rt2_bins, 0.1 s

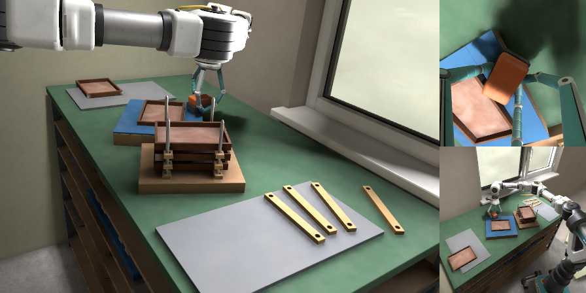R 548 -555 857, 5 10 -99, -82 -56 -9, 36, tips 0 -42 199, 5 15 194, -4 15 194. Base. Camera -606 -572 1290, 90 -4 -44, -1 -100 8

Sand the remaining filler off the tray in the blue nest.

0 130 136 128 128 128 128 225 128 128 128 128 128 128 128 128 128 128 128 128
